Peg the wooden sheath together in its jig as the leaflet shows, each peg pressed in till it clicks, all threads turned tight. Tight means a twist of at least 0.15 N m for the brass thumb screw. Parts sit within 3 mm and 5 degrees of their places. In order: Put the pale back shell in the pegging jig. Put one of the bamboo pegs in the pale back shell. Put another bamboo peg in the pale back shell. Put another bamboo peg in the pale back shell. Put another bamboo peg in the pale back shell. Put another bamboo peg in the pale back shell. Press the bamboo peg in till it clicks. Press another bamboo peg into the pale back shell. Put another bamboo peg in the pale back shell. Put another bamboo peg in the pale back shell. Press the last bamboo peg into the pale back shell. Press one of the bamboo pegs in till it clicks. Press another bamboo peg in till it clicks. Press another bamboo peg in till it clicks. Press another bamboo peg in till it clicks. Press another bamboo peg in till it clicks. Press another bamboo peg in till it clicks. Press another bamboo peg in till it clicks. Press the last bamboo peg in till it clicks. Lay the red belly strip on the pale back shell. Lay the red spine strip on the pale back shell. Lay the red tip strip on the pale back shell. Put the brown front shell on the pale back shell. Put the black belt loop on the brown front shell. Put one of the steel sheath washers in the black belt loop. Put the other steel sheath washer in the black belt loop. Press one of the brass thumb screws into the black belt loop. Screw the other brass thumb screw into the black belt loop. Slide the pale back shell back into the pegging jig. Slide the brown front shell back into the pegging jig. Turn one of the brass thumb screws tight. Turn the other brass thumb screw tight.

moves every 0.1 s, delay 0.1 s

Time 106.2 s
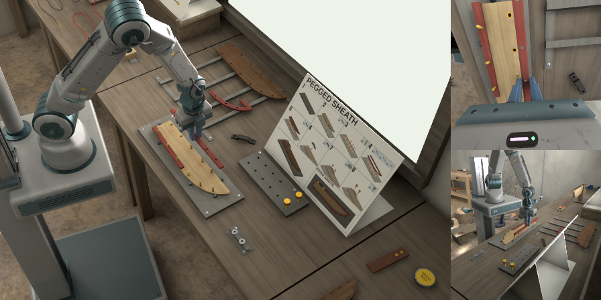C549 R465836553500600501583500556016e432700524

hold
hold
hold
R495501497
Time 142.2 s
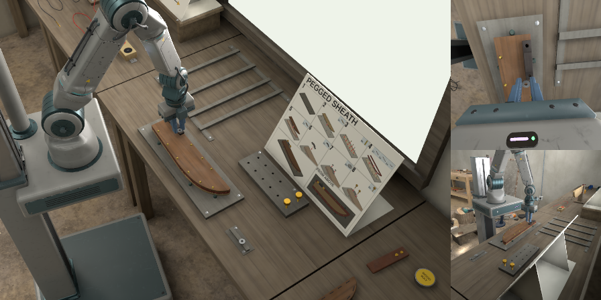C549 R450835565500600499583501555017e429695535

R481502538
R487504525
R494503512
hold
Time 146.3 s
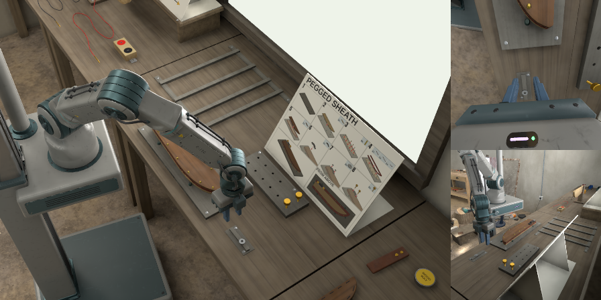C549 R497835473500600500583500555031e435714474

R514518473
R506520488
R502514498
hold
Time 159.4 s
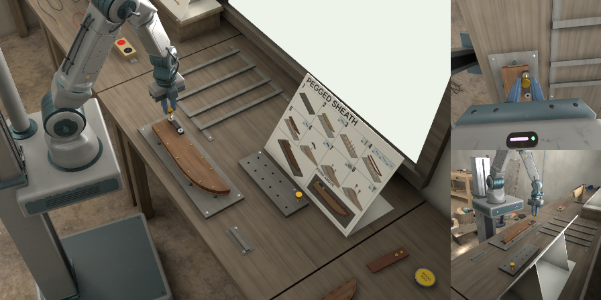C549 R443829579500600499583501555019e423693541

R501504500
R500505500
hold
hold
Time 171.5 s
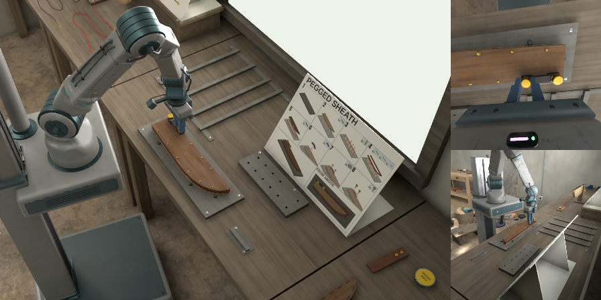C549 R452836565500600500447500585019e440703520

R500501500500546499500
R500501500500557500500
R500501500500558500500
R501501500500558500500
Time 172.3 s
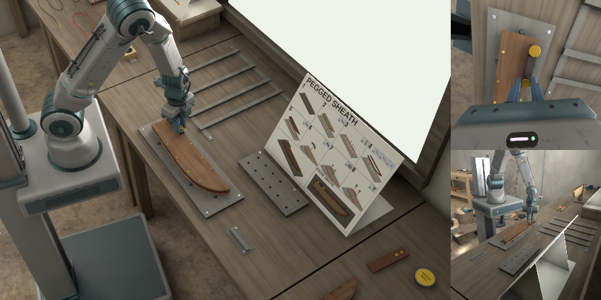C549 R452836565500600500570500572019e433698533

R500501499500554500500
R500501499500535500500
R500501499500515500500
hold
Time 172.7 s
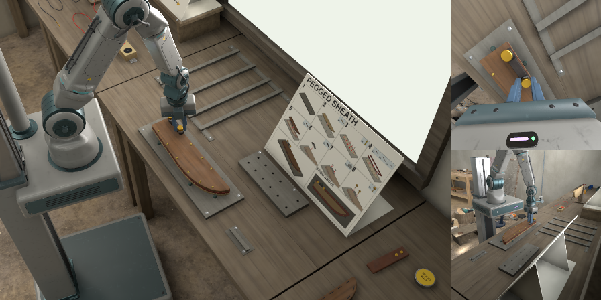C549 R452836565500600499600500510019e429696539

hold
R500501499500522500500
R500501500500545500500
R500501500500557500500
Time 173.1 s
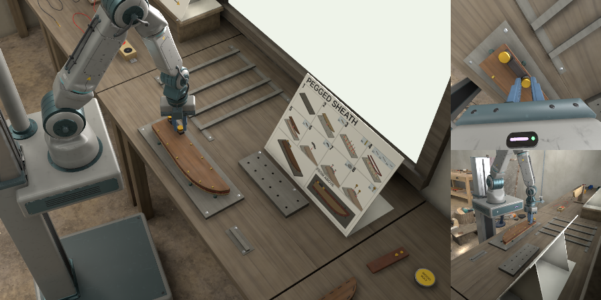C549 R452836565500600500600500496019e429696540

R500501500500558500500
R500501500500558500500
R500501500500558500500
R500501500500558500500
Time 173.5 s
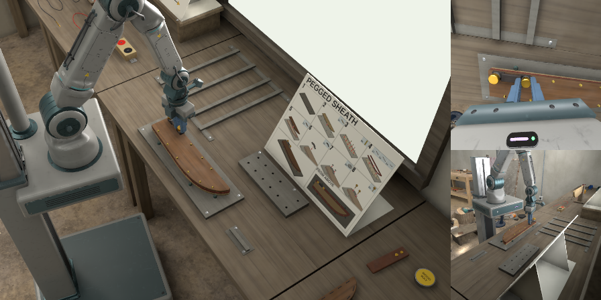C549 R452836565500600499565499424019e425696546

R500501500500558499500
R500501501500557499500
R500501501500557500500
R500501501501558500500
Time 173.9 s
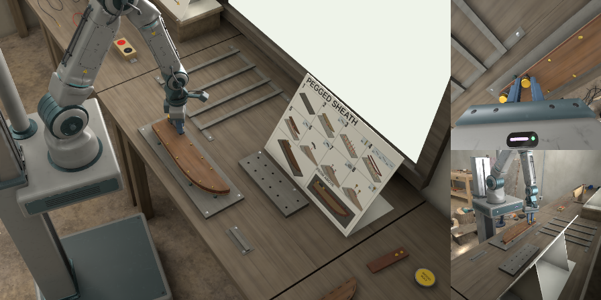C549 R452836564501600499488499401019e421696553

R500501501501554500500
R500501501500535499500
hold
hold
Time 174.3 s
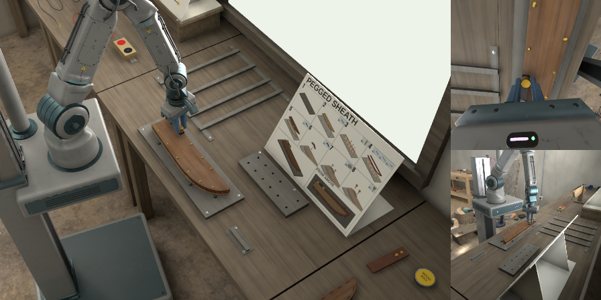C549 R452836564500600499427499432019e418696558

hold
R500502501501522500500
R500502501501545500500
R500502501501557500500
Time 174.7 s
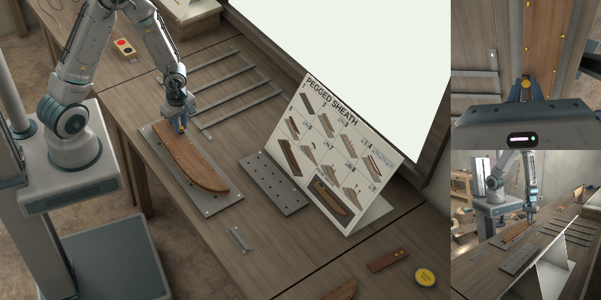C549 R452836564500600499419500442019e417697559

R500502501501558500500
R500502501500558499500
R500502501500557499500
R501502501500557500500
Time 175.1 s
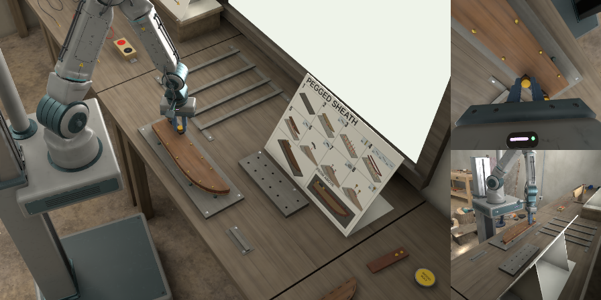C549 R452836564500600499402500520019e413698566

R501502501500558500500
R501502501500558499500
R501502500500554499500
R501502500500534499500
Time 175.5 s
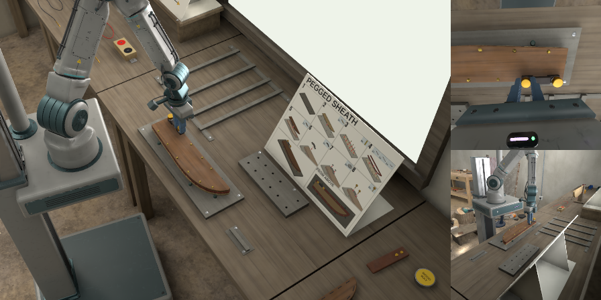C549 R452836564500600499448501586019e408701574

R501502500500514500500
hold
hold
R501502500500499500510
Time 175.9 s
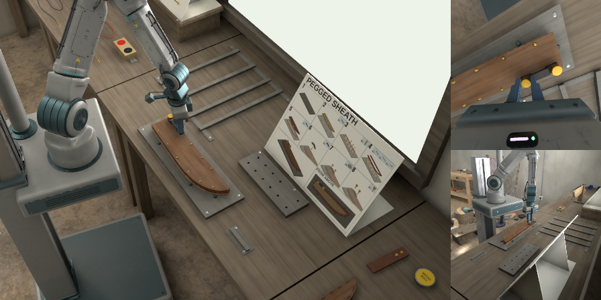C549 R452836564500600499478501597019e407703577

hold
hold
hold
R500501500500496499504
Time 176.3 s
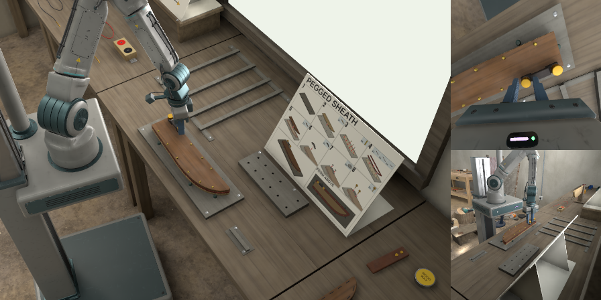C549 R452837564500600499477500597029e407703577

R500501500500477500500
R500501500500456500500
R500501500499445500500
R499501499499443500500
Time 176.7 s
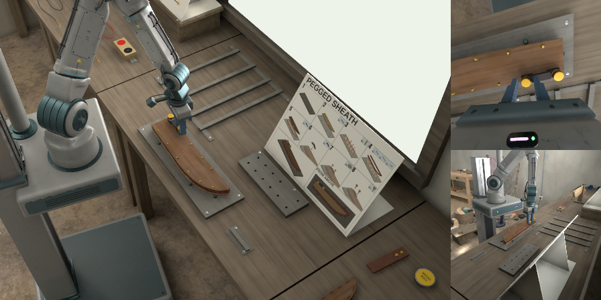C549 R453837565500600500449500586034e409702574

R499501499500443500500
R500501499500443500500
R500501499500443500500
R499500499499444500500
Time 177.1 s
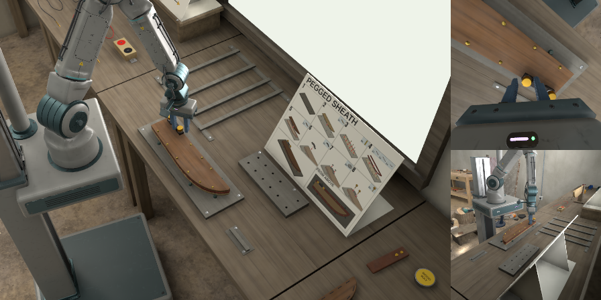C549 R453837565500600500402500522033e414699566

R499500499499444500500
R500501499500443500500
R501500500500443501500
R501500500500444501500
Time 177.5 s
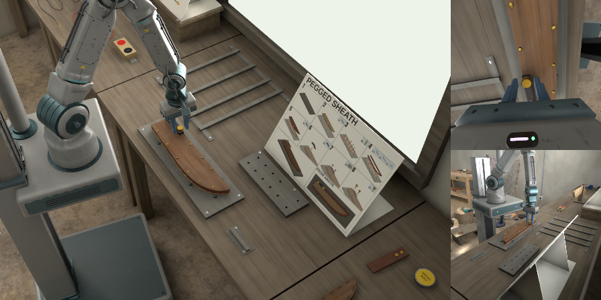C549 R452837564501600499417500444033e418697559

R500499501500444500500
R500500500500444500500
R500500500500444500500
R499500499499444501500
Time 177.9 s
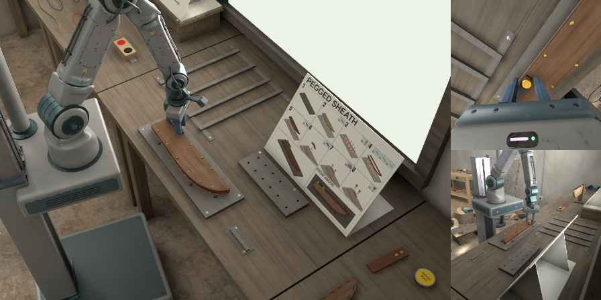C549 R453837565501600500484500401034e422696553

R496500498499444501500
R494501496499443501500
R492503494498443502500
R491503493497443502500
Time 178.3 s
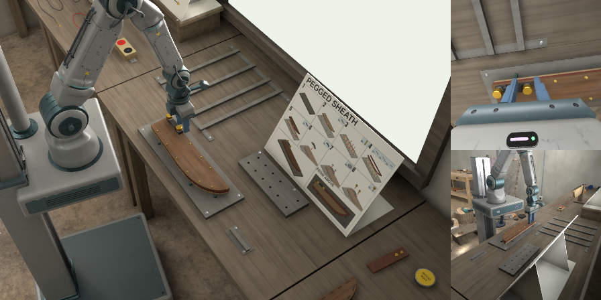C549 R455836566502600501560499420033e425695547

R492504493497443502500
R492506488497443502500
R493507486496443502500
R491507486496442502500
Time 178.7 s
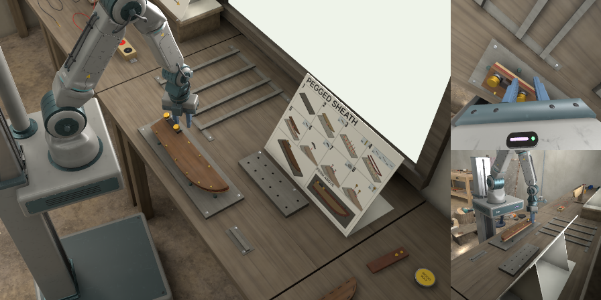C549 R454835568502600502599498487031e428696541

R491507487496442502500
R492506486497443501500
R492506487497443501500
R492506488497443502500
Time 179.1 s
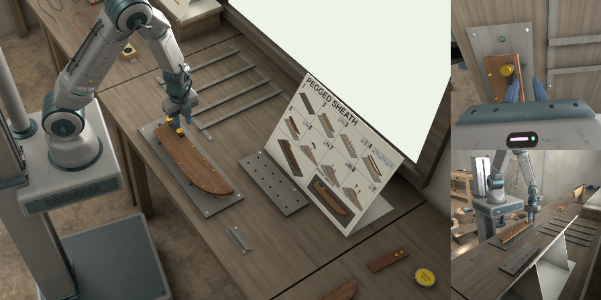C549 R454835567502600501577497564028e432697534

R492507488496443502500
R493508488497443502500
R492507489497443502500
R493507489497443502500
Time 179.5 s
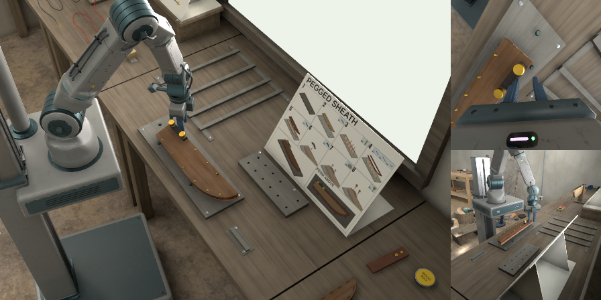C549 R454835567502600501506499600029e436699526

R494506490497444501500
R495504491498448501500
R496503494499467502500
R498502496499487502500
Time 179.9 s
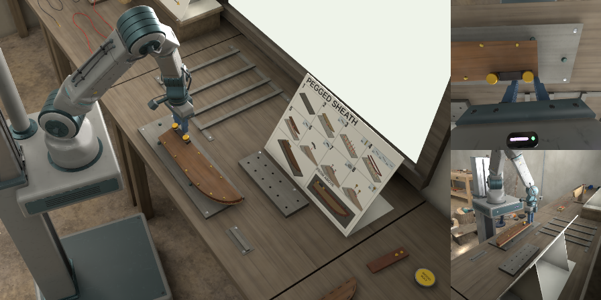C549 R453836565502600500433501574033e441703519

hold
R498501498
hold
R499501499
R502501500
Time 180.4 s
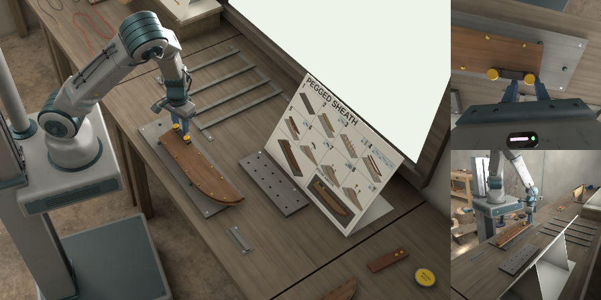C549 R453837565501600500424501565034e442704518

R504501501
R505500502
R505497503
R504493503
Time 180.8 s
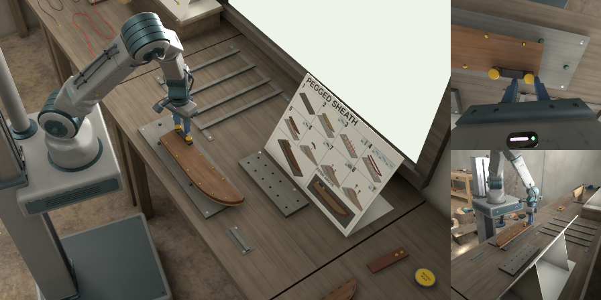C549 R454837566500600499425501566034e443705518

R503486502
R502478501
R502477498500504500505
R502486493500511500500
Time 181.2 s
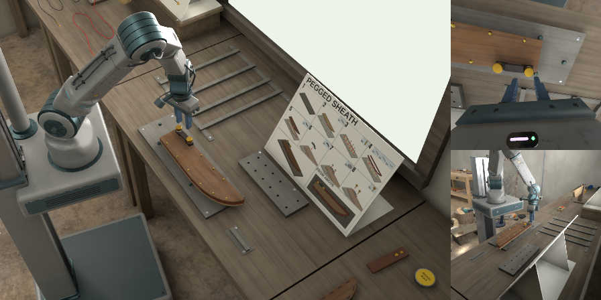C549 R455831567500600499425501566033e440703515

R503496489500517500506
R502500487500520500500
R503500487500520500505
R503500487500520500500
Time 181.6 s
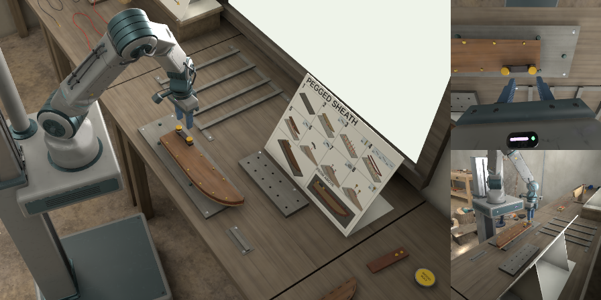C549 R456828563500600499440501580044e436699513

R503501487500520500506
R502500487500520500500
R502500487500520500505
R503500487500520500500
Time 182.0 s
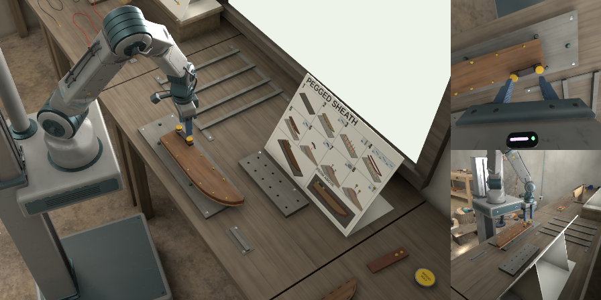C549 R458828558500600499466501594055e433697513

R503500488500519500506
R503500487500519500500
R503500487500520500506
R503500487500520500500
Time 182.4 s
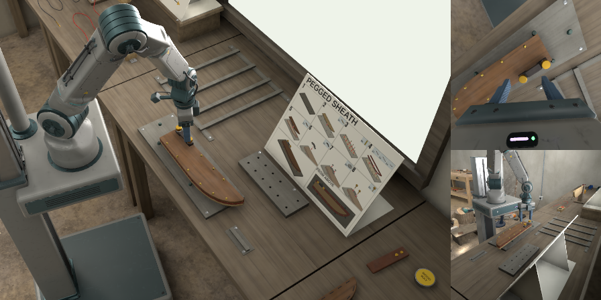C549 R459828552500600499493501600066e431696512

R503500487500520500505
R503500487500520500500
R503500487500520500506
R502500488500519500500
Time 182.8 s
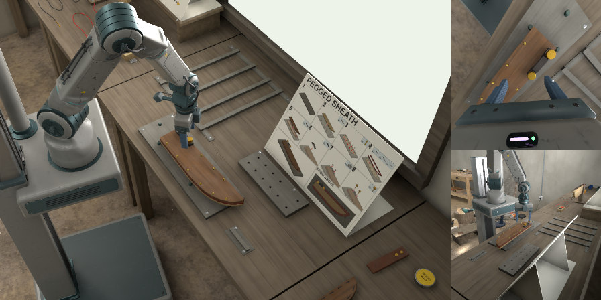C549 R460828547500600500522500597077e429694512

R502500487500519500505
R503500487500520500500
R503500487500520500506
R503500488500519500500
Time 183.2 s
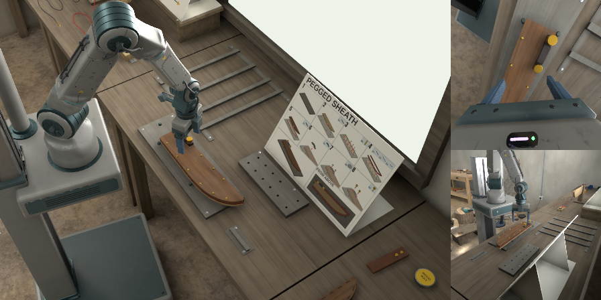C549 R461828542500600500549500587088e428694511

R502500488500519500505
R503501489500520500500
R502503490499519500505
R502505491499517500500
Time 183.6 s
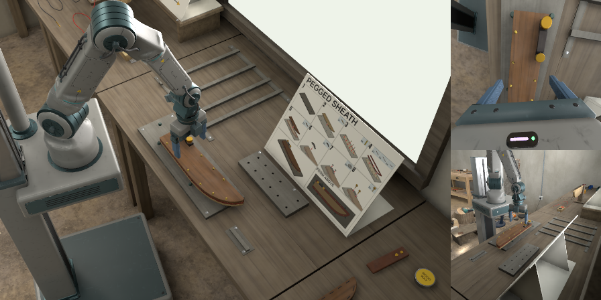C549 R462828537500600500572500570099e427693511

R502508492500513500500
R502514494
R501515496
hold
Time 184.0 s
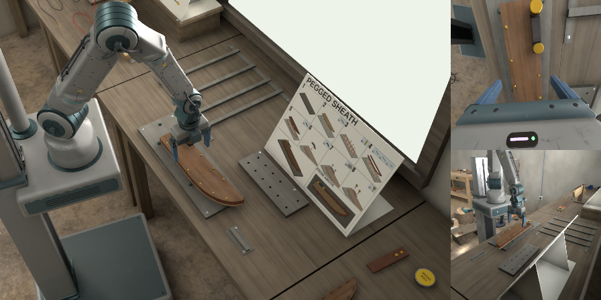C549 R463832533499600500583501556104e429694512

R499502499
hold
R500500500
R501504500
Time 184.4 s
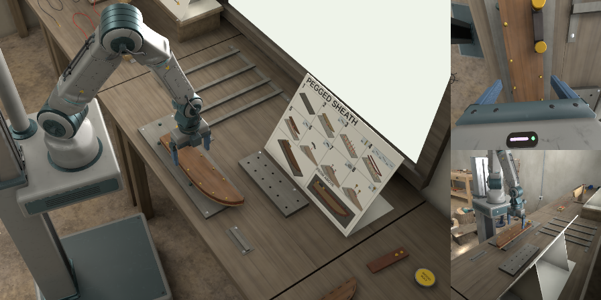C549 R463834533500600500583501556104e431696512

R501511500499500499500
R501518500499500498500
R500520500499500498500
R499518499499500498500
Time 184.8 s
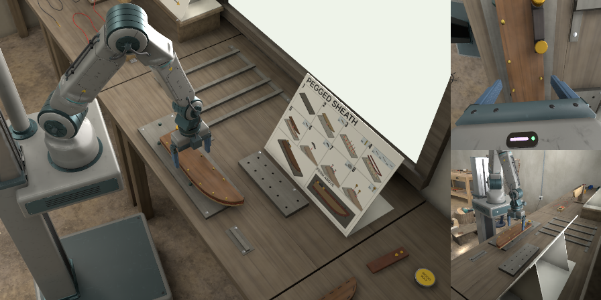C549 R464838533501600499583500556104e434698515

R500515499
R500512500
R500507500
hold
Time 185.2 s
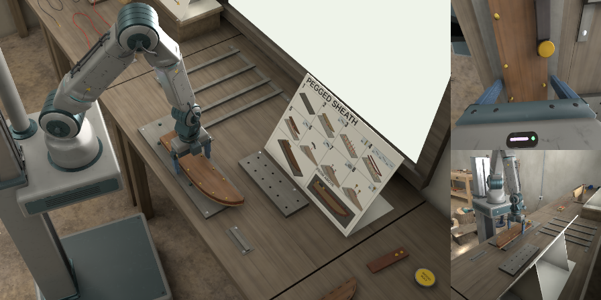C549 R463845533502600498583499556104e439702521

R500500500
R500500500500500500460
R500500500500500500460
R500500500500500500460
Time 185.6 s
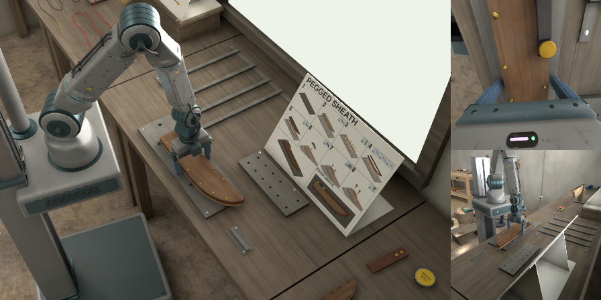C549 R463845533503600498583499556093e440702522

R499500500500500500490
R499499500500500500490
R499494500500500500490
R498489501
R495488507
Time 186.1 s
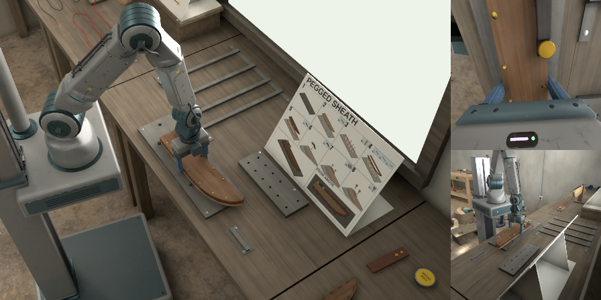C549 R463845533502600498583499556082e439702522

R490491514501501501500
R487495521501502501500
R485498522501502501500
R485500521501502501500
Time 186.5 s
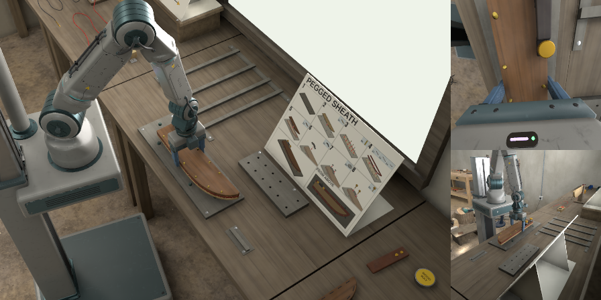C549 R460842538501600499584500555082e436699523

R487500518
R493500511
R497499504
hold
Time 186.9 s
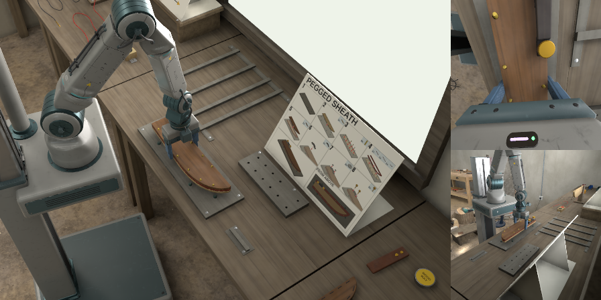C549 R455842545500600499585500553082e435699529

hold
R499501502501500500500
R498503504501501501500
R498503503
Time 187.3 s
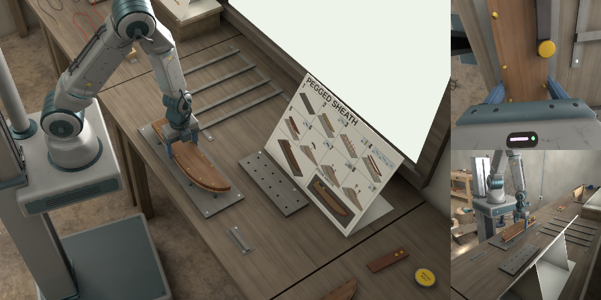C549 R455842545500600500585500553082e436699529

R499502501
R500502500
R500503500
R500503500
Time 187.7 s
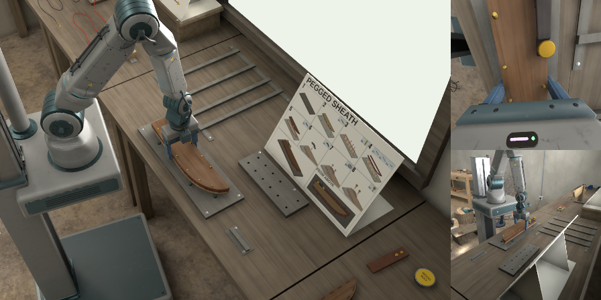C549 R454844546499600500585501552082e437700530

R500503500
R500503500501500500500
R500502500
R500501499
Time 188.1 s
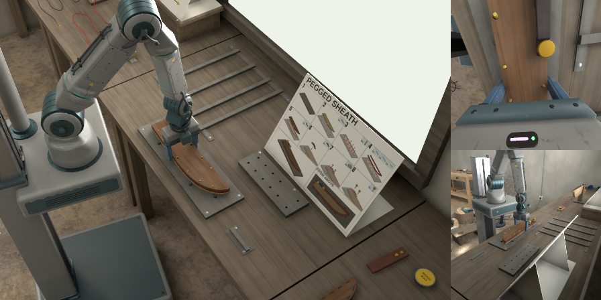C549 R454846546499600501585500553082e438702532

hold
hold
R500501499499500500514
hold
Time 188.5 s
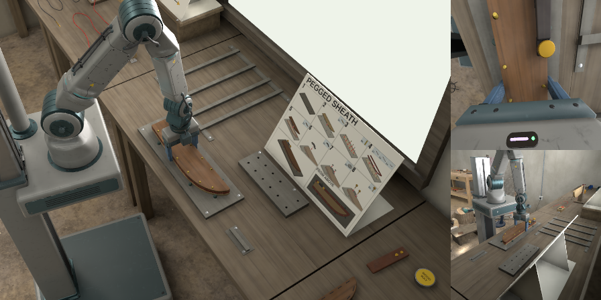C549 R454846546499600501585500553082e439702531

hold
hold
R500497500
R500491500
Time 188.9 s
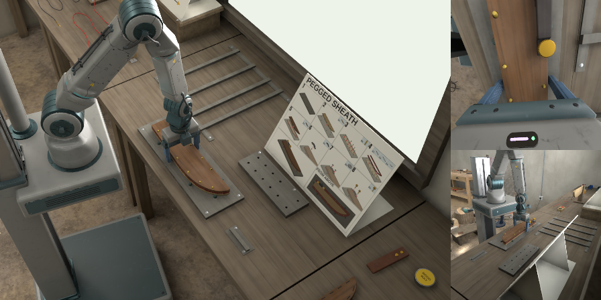C549 R454847546499600500585500553096e439702532

R500485500
R499481500
R499478501
R499475502
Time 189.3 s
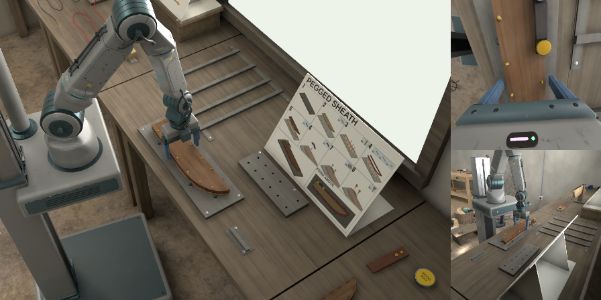C549 R454841546499600500585500553096e435698528

R499477504500497500497
R499484505500493500500
R500492506500487500493
R500496505500483500500
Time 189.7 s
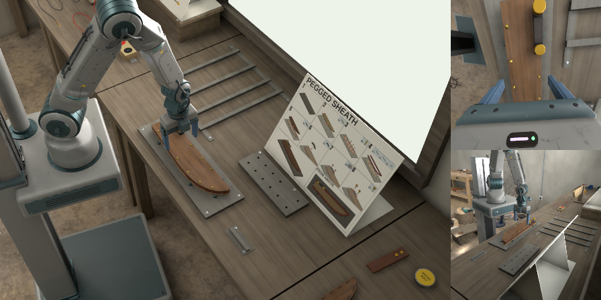C549 R454832547499600500582500557093e428693522

R499498504500481500495
R499498505500480500500
R500499506500480500495
R500499505500480500500
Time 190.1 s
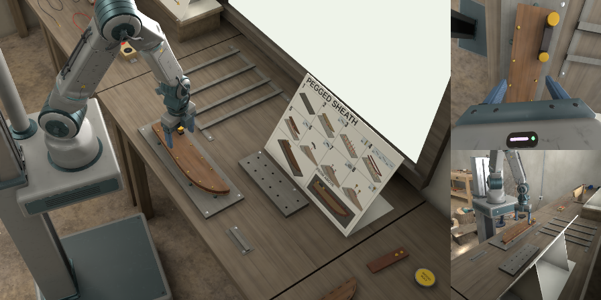C549 R454831550499600500565500576083e428693521

R499499506500480500495
R499499506500480500500
R499500507500480500496
R499500506500480500500
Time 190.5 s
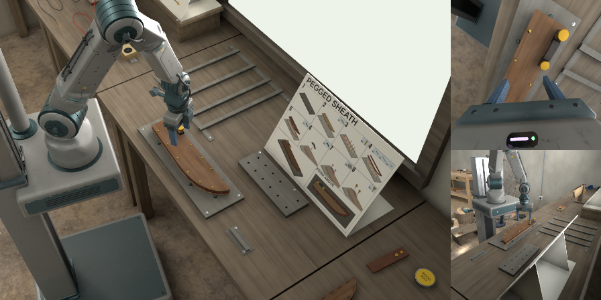C549 R453831552499600500540500592073e429694519

R500500507500480500495
R500500507501480500500
R499500507500480500495
R498500506500480500500e506504494
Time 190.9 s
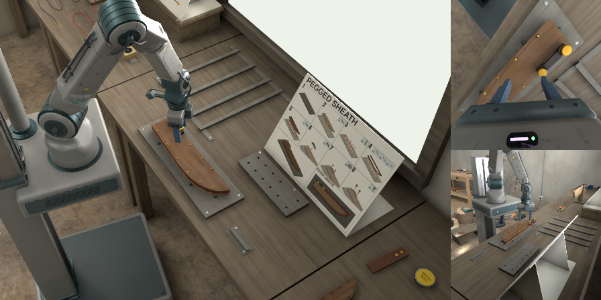C549 R453831555499600500512500599064e431695518

R499500507500480500495
R500500506500480500500
R499500507500480500495
R499500508500480500500
